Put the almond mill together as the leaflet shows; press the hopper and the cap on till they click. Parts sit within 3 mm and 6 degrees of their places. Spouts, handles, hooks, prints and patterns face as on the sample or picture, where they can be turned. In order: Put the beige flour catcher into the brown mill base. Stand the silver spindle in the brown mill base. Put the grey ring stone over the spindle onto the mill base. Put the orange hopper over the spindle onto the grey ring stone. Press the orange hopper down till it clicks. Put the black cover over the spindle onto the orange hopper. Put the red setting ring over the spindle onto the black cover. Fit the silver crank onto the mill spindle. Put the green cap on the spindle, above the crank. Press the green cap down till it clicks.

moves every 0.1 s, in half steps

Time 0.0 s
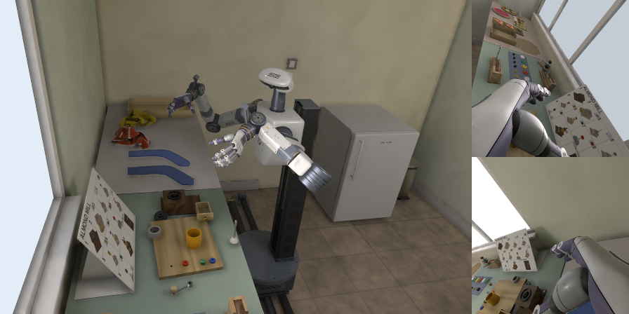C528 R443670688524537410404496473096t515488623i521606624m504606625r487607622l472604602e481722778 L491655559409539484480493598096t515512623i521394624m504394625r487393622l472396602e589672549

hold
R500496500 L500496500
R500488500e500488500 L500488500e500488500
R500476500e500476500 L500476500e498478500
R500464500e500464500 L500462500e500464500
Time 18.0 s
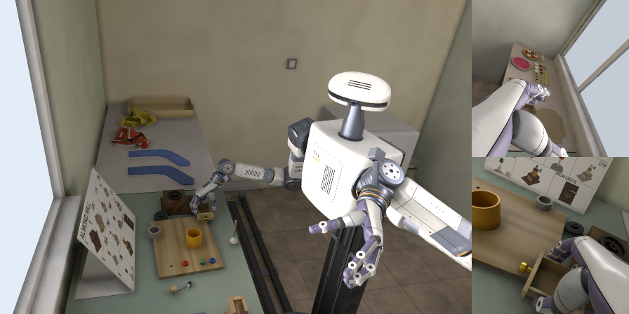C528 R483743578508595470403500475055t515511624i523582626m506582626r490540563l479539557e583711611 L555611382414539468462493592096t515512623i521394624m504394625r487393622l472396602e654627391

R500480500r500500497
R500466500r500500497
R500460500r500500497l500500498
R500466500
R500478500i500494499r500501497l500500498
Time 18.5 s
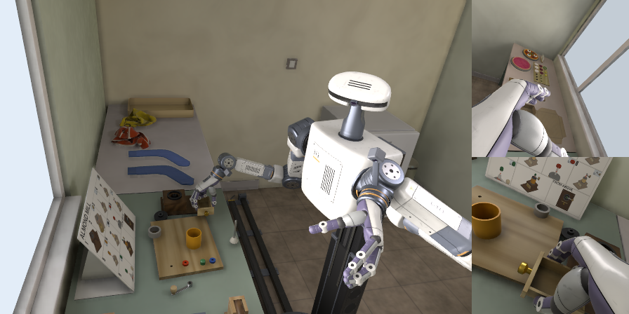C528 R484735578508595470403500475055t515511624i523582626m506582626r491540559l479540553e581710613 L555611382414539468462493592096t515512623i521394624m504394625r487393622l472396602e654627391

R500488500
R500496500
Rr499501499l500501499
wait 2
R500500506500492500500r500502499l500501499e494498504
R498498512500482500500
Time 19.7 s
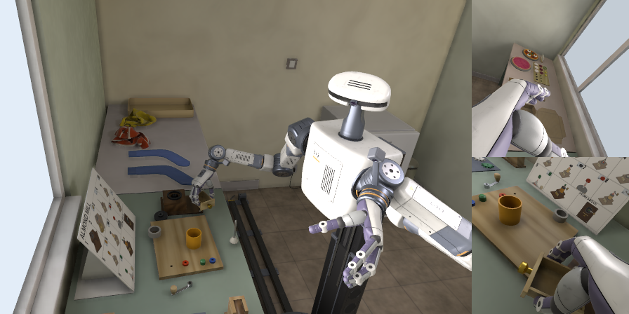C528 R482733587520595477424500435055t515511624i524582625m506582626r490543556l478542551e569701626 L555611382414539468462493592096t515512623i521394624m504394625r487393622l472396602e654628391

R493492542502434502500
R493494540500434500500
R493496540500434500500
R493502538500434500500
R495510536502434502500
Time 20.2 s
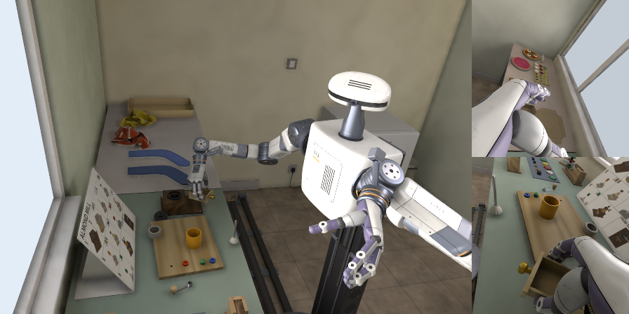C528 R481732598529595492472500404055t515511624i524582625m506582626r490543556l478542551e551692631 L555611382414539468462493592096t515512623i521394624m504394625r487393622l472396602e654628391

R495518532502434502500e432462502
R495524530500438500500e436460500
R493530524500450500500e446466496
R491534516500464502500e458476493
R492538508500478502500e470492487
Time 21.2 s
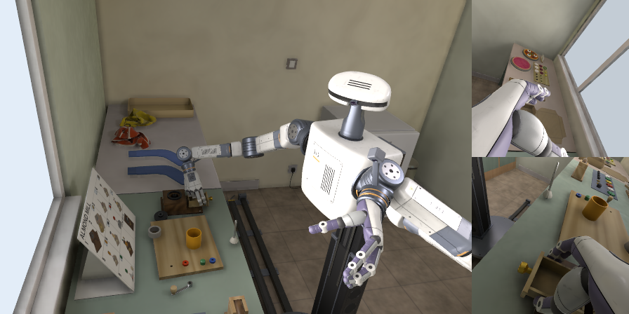C528 R478744605528596508523501403055t515511624i524582625m506582626r490543556l478542551e533684628 L555611382414539468462493592096t515512623i521394624m504394625r487393622l472396602e654628391

R500500500
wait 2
R492500500
R486498500
R482498497t502512499
R484498497
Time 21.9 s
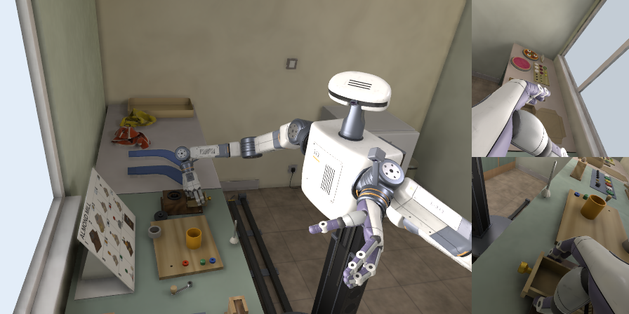C528 R476744605528596508523501403055t515511624i524582625m506582626r490543556l478542551e531684626 L555611382414539468462493592096t515512623i521394624m504394625r487393622l472396602e654628391

R484500495
R486500498
R488500498
R492498500t497511499i499493500
hold
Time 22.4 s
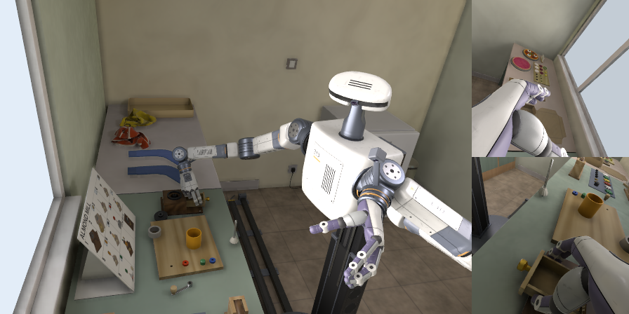C528 R473745604528596508523501403055t519512625i524583625m507582626r490543556l478542551e528684624 L556611382414538468462493592096t515512623i521394624m504394625r487393622l472396602e654628391

Rt495511499
hold
R496498500
R498498500t495511499
R504498502
R510498504
R514498504
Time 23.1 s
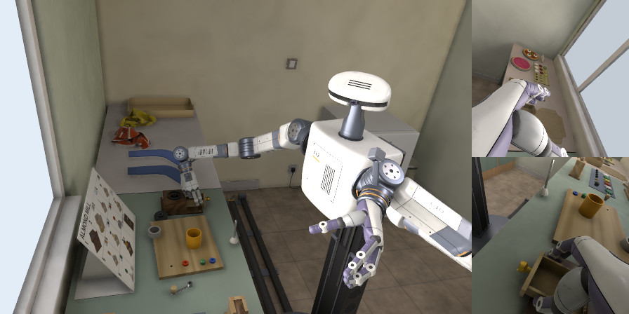C528 R474744605528596508523501403055t515511625i524582626m506582626r490543556l478542551e530684625 L555611382414539468462493592096t515512623i521394624m504394625r487393622l472396602e654628391

R516500503
R514500502
R510500502t501512499
R506500502
hold
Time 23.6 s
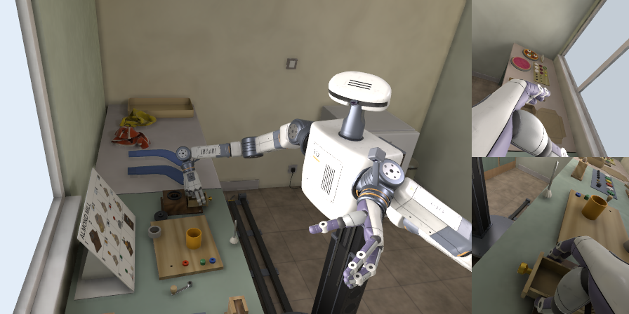C528 R477744605528596508523501403055t513511624i524582626m506582626r490543556l478542551e533684627 L555611382414539468462493592096t515512623i521394624m504394625r487393622l472396602e654628391

Rt502512499
hold
hold
R494500498
R488500496
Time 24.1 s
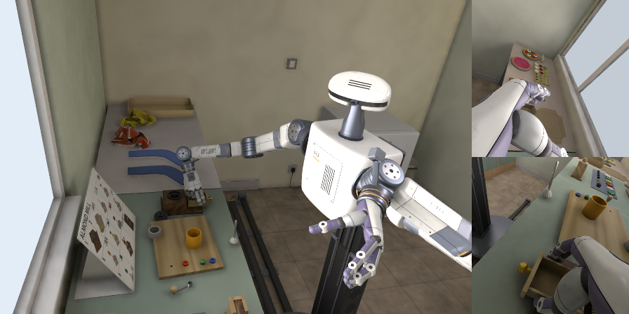C528 R477744605528596508523501403055t514511625i524582626m506582626r490543556l478542551e532684627 L555611382414539468462493592096t515512623i521394624m504394625r487393622l472396602e654628391

R486500496
R486500496
R484500497
R484498497
R488498498
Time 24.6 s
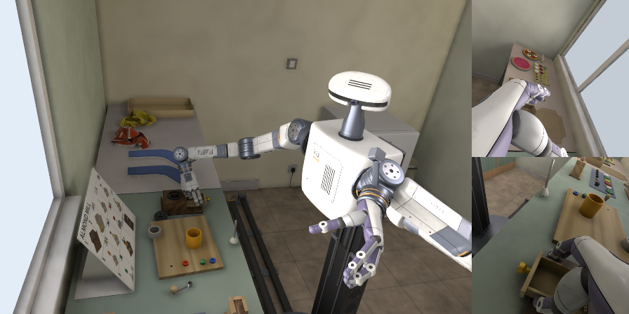C528 R474745605528596508524501403055t516511625i524582626m507582626r490543556l478542551e529684624 L555611382414539468462493592096t515512623i521394624m504394625r487393622l472396602e654628391

hold
hold
R496498498
R500498500
R506498500
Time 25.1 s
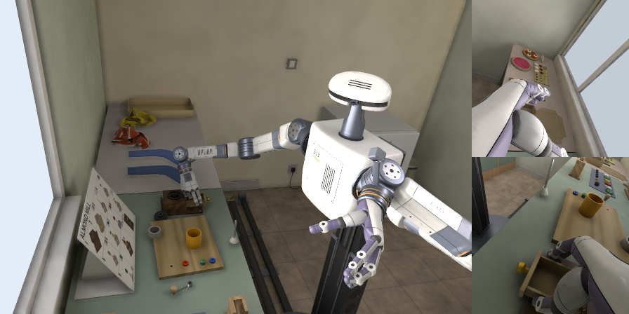C528 R474745605528596508524501403055t516511625i524582626m507582626r490543556l478542551e529684624 L555611382414539468462493592096t515512623i521394624m504394625r487393622l472396602e654628391

R512498502
R516498505
R516498505
R512500504
R508502502
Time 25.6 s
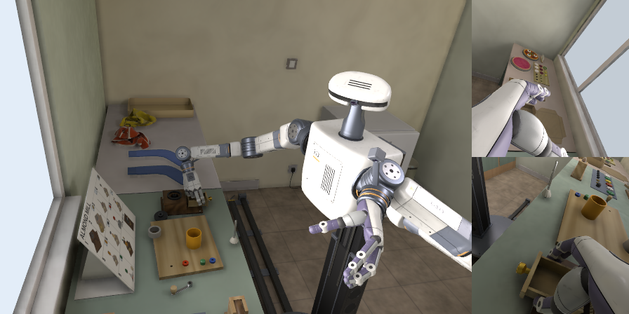C528 R477744605528596508523501403055t515511625i524582626m507582626r490543556l478542551e532684627 L555611382414539468462493592096t515512623i521394624m504394625r487393622l472396602e654628391

R504500500
hold
hold
hold
R492502500498502494500
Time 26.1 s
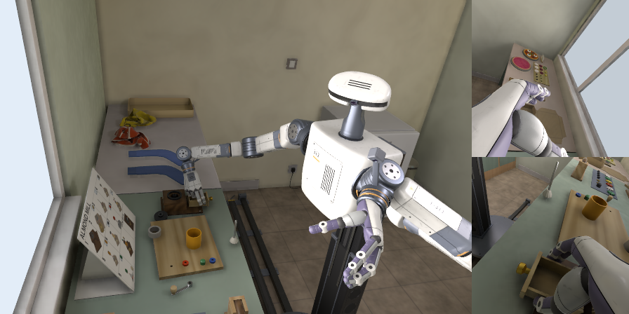C528 R477744605528596508523501403055t515511625i524582626m507582626r490543556l478542551e533684628 L555611382414539468462493592096t515512623i521394624m504394625r487393622l472396602e654628391

R482502497498504490500
R478500495
R482498495
R486500496
R486498496
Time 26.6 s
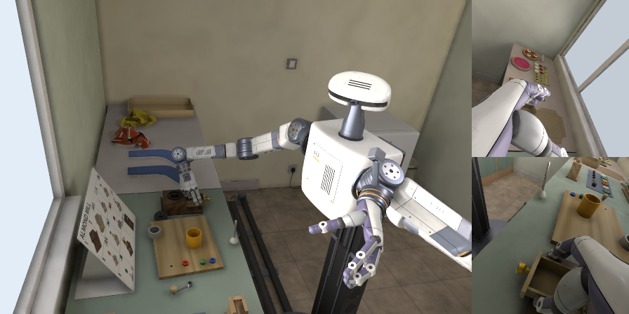C528 R473744604532594506522499402055t515511625i524582626m507582626r490543556l478542551e527684623 L556611382414538468462493592096t515512623i521394624m504394625r487393622l472396602e654628391

R488500498
hold
R498502500
hold
hold
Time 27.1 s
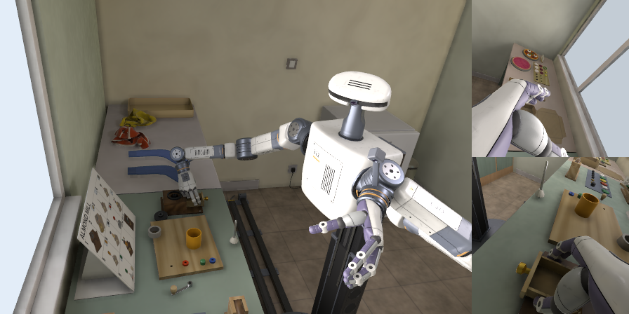C528 R472744604532595506522499402055t515511625i524582626m507582626r490543556l478542551e526684622 L555611382414539468462493592096t515512623i521394624m504394625r487393622l472396602e654628391

hold
R500504500t501509500i500496500m499495499
R500506500t500503500i500499500m500498500
Rt500499500i500501500m500501500
R500506502t500497500i500503500m500504500
Rt500495500i500505500m500505500
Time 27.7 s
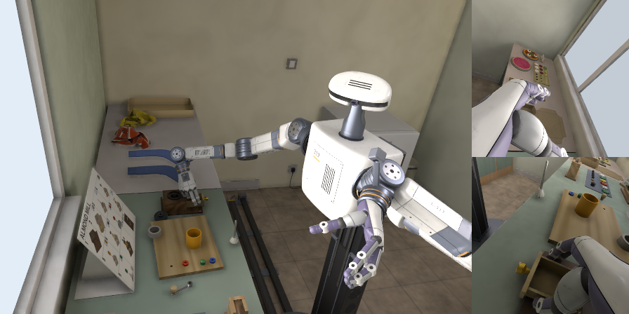C528 R472744604531595506522499402059t515509625i524583626m506583626r490543556l478542551e526684622 L556611382414538468462493592096t515512623i521394624m504394625r487393622l472396602e654628391

Rt500494500i500507500m500507500r500498504l501498503
Rt500496500i500505500m500505500r500499504l500498507
R502494500r500498507
R504482500l500499506
R508468504500500502500r500500503l500500507
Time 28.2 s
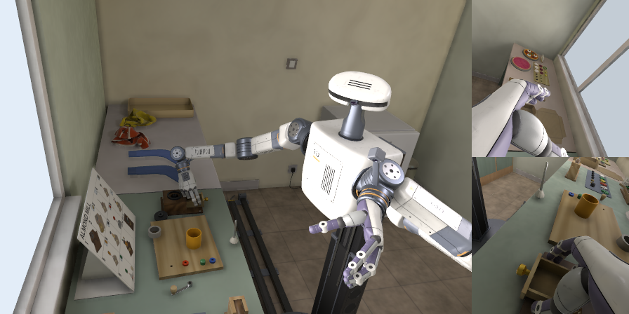C528 R472743604532595506522499402070t515504625i524589626m506590626r490541563l478539557e526684623 L555611382414539468462493592096t515512623i521394624m504394625r487393622l472396602e654628391

R514462510498500510500r500500502l500500503
R525472519495500522500r500500502l500500501
R535486525493500530500
R541496529491498536500r500500502
R541500531491498538500
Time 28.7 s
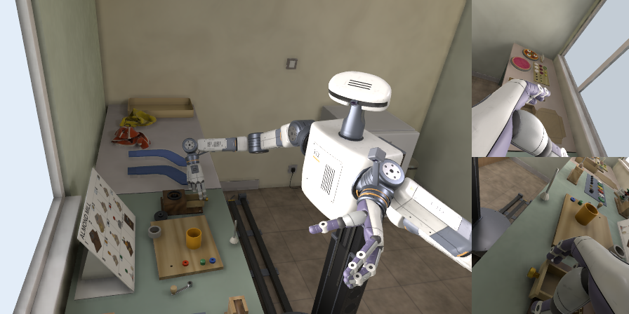C528 R478737609512599502522500402071t515504625i524589626m506590626r490541565l478539560e542681636 L555611382414538468462493592096t515512623i521394624m504394625r487393622l472396602e654628391

R539502529491500538500
R539504529491500536500
R541504529491498536500
R539506531493498536500e596516507
R535512529493500532500
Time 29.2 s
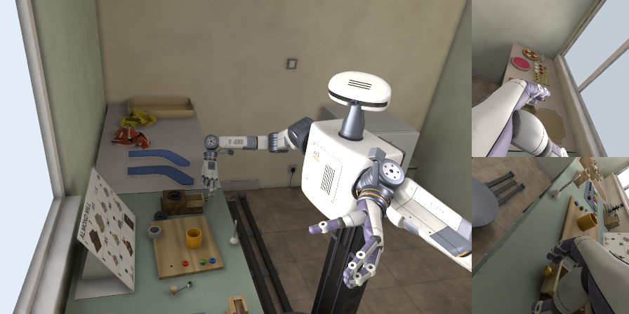C528 R486738616480598495523500403071t515504625i524589626m506590626r490541566l478539560e566683642 L555611382414538468462493592096t515512623i521394624m504394625r487393622l472396602e654628391

R527520523493500528500
R514532512495500518500
R498540504
R480532497
R470518493
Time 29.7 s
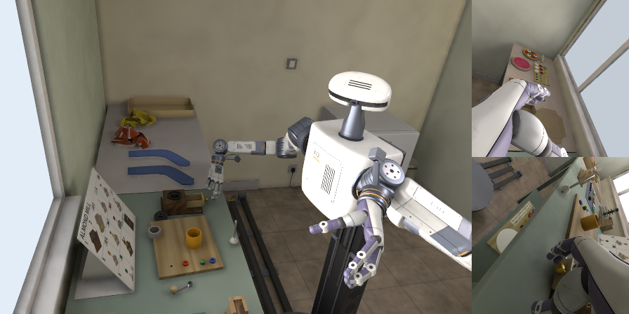C528 R489744619467594492523499403071t515504625i524589626m506590626r490541566l478539560e574688639 L556611382414538468462493592096t515512623i521394624m504394625r487393622l472396602e654628391

R464506491
R462502491m500499500
R462500491
R462500491
R462500491
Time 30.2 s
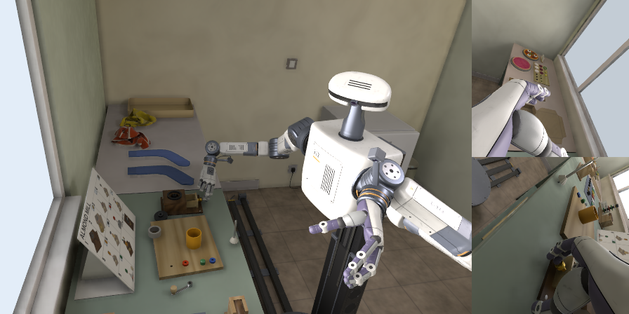C528 R479746617467594492523500403070t515504625i524589626m506589626r490541566l478539560e564688638 L555611382414539468462493592096t515512623i521394624m504394625r487393622l472396602e654627391

R460500491
R462500491
R462500493
R468500493
R476500493
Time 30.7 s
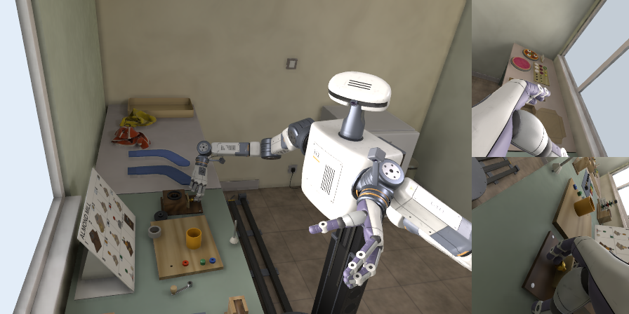C528 R469746615467594492523500403070t515504625i524589626m506589626r490541566l478539560e555688636 L555611382414539468462493592096t515512623i521394624m504394625r487393622l472396602e654627391

R486500496
R496498500
R506490502
R516482503
R526474505
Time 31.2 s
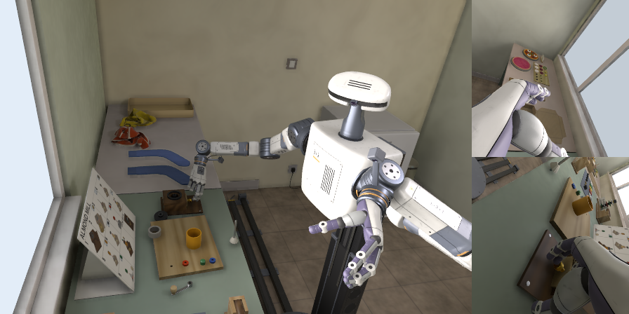C528 R469745614467594492523500403070t515504625i524589626m506589626r490541566l478539560e555688636 L555611382414539468462493592096t515512623i521394624m504394625r487393622l472396602e654628391

R528472507
R522476507
R514486504
R506494502
R502500500
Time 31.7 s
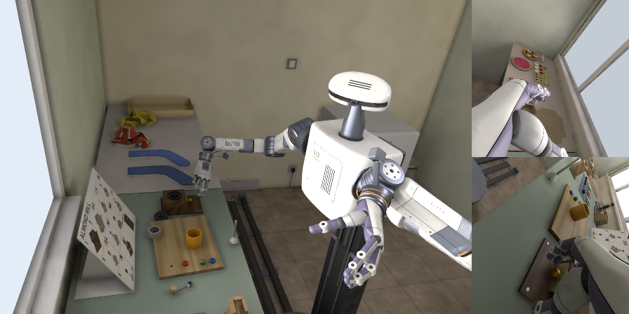C528 R474739616467594492523500403070t515504625i524589626m506589626r490541566l478539560e560686639 L555611382414539468462493592096t515512623i521394624m504394625r487393622l472396602e654628391

hold
hold
hold
R506496488498504496500t500511500i500490500m500488500
R515490474494512490500i500489500
R528480451489522478500t500510500i500490500m500488500e520502503
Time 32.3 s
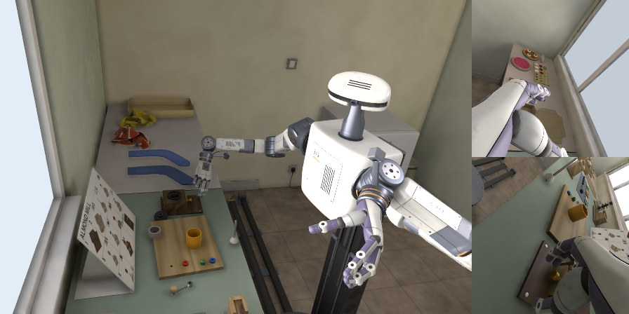C528 R475739613470595491520497402055t515511625i524582626m506580626r490541566l478539560e561687639 L555611382414539468462493592096t515512623i521394624m504394625r487393622l472396602e654628391

R536474431483530469500t500509500i500488500m500487500e524504501
R545470417479536463500t500509500i500488500m500489500
R547468414477538461500t500509499i500494499m500494499
R549468412477540459500t500502499i500498499m500498499
R549468410477540459500t500503499i500496499m500496499r500500499l501500499
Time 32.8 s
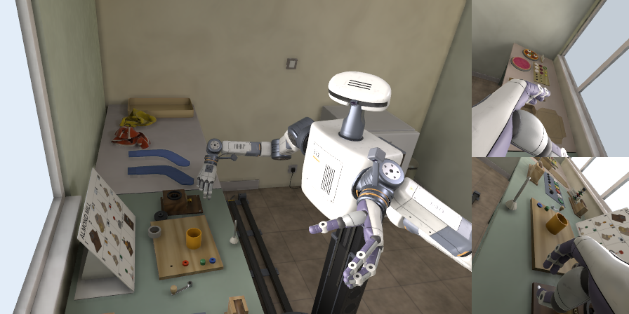C528 R487731593496598480486480403030t515523624i524570625m506568625r490541566l478539560e569690638 L555611382414539468462493592096t515512623i521394624m504394625r487393622l472396602e654628391

R551470412477540459500t500503500i500497500m500499500r500499500
R551468412475540459500
R551468412475542459500t500503500
R551470412477542459500t500501500m500499500
R551472412477540459500t500505499i500497500m500496499r500501498l500500499
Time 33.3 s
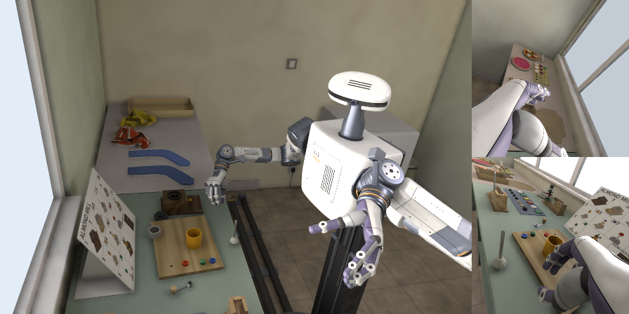C528 R501723570518589459445474420025t515526624i524567625m506566625r490540566l479539559e580694634 L555611382414539468462493592096t515512623i521394624m504394625r487393622l472396602e654628391

R551472414477540459500t500501500i499500500m500499500r500501500l500500501
R547474424479536465500t500505499i500498499m500498499r500500499l500500499
R540478435481530469500t500499501i500501501m500502501r500500501l500500501
R528484455487520478500i500501501
R517490473492514486500
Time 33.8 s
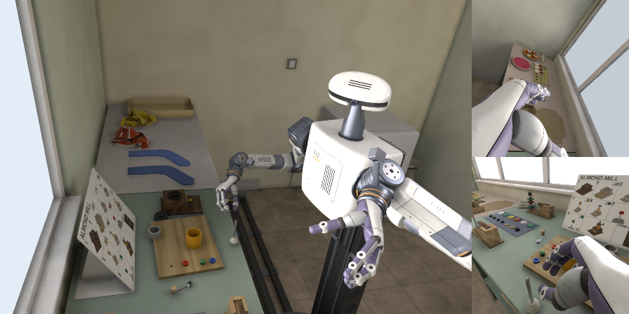C528 R512716551528574439420483443022t515528624i524566626m506565625r490540566l479539560e591698628 L555611382414539468462493592096t515512623i521394624m504394625r487393622l472396602e654628391

R506496486m500501500
R502498496498502498500
R500500500
hold
hold
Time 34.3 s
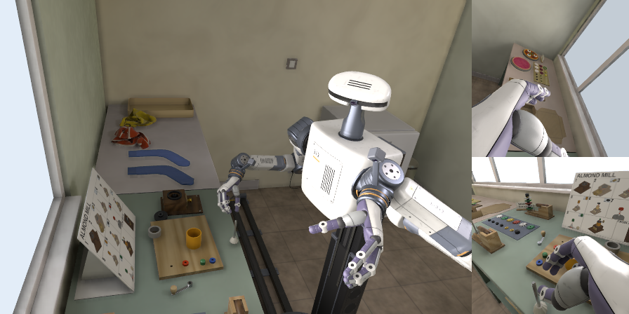C528 R513716549528572437417484446024t515527625i523566626m506566625r490540566l479539560e592698627 L555611382414539468462493592096t515512623i521394624m504394625r487393622l472396602e654628391

R502506494
R506516488
R515528478
R519536475t500505500i500495500m500495500
R519538475t500505499i500497499m500498499l500500499
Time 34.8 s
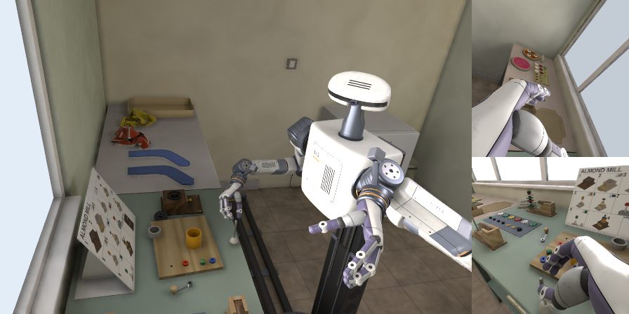C528 R516722545528572437418484446019t515529625i523564626m506564625r490540566l479539560e595700625 L555611382414539468462493592096t515512623i521394624m504394625r487393622l472396602e654628391

R513532482t500504500i500495500m500496500l500500499
R508522488t500504499i500497499m500498499
R504514494t500501500i500498500m500498500l500500501
Rt500503499i500498499r500500499l501500500
Rt500498500i500501500m500501500r499500500
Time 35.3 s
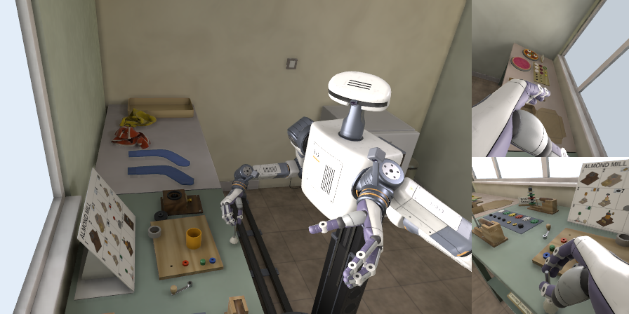C528 R518726543528572437418484446011t515534624i523560625m506561625r490540566l479539559e597701623 L555611382414539468462493592096t515512623i521394624m504394625r487393622l472396602e654628391

R500500500t500503500i500499500m500499500r500500499l500500499
Ri500497501m500496501r500500501l500500501
Rt500503501l500500501
Rt500503500i500495500m500496500
Rt500503501i500494500m500494500
Rt500504500i500494500m500494500
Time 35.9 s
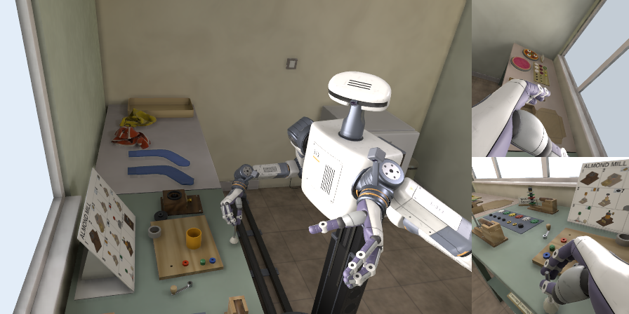C528 R518726543528572437418484446004t516537624i523556626m506556626r490540567l479539560e597701623 L555611382414539468462493592096t515512623i521394624m504394625r487393622l472396602e654628391

Rt499500500
Rt500505498i500497499m500499499r500500499l500500499
Rt500511496i499496497m500498497r500500497l500500498
Rt501514495l501500497
Rt501512496m499496498r500500497
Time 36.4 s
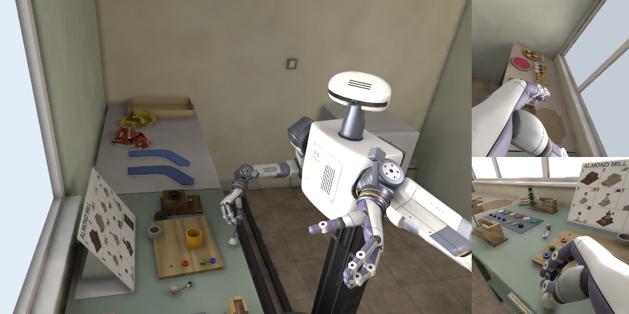C528 R518726543528572437418484446001t515538624i524552625m507556625r490540564l479539558e597701623 L555611382414539468462493592096t515512623i521394624m504394625r487393622l472396602e654628391

R500498500i499496499m499494498r500500497l501501497
R500492500m499493497r500500497
R500480500r500500497l500500498
R500466500m500493497r500500497l500500498
R500460500
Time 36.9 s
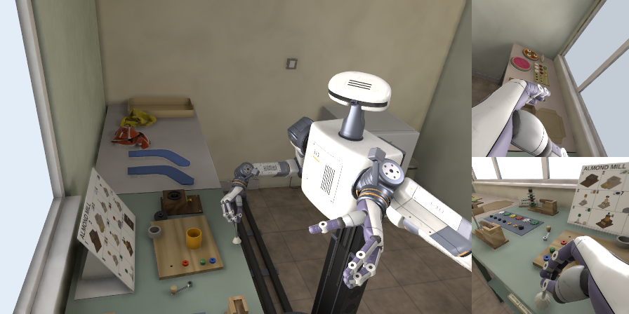C528 R518722543528572437417484446000t516539624i523552625m506555625r490540560l479540555e596700624 L555611382414539468462493592096t515512623i521394624m504394625r487393622l472396602e654628391

R500466500r500501497l500501498
R500476500
hold
Rr499501498l500501498
hold
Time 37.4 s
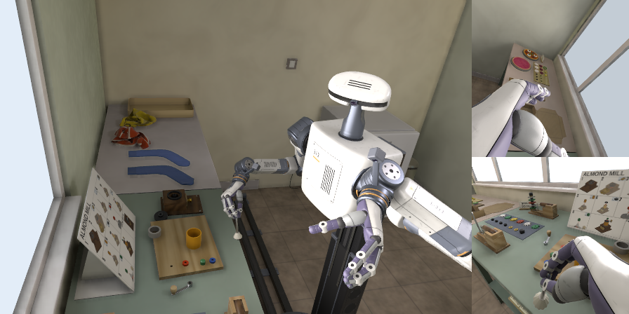C528 R518717543528572437418484446000t516539624i523552625m507555626r490541557l479541552e595699625 L555611382414539468462493592096t515512623i521394624m504394625r487393622l472396602e654628391

hold
R490498510500506500500i499497499r500502499
R475494521502512500500
R453490542506522500500
R432484560508530500500
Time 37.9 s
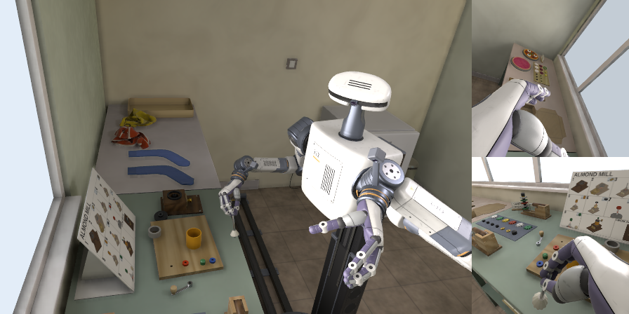C528 R512716547523573436413485452000t516539624i523552625m507555626r490543556l478541551e594699626 L555611382414539468462493592096t515512623i521394624m504394625r487393622l472396602e654628391

R420482569508538500500
R415480573508540500500
R415480573508540500500
R415480573508540500500
R413480573510540502500
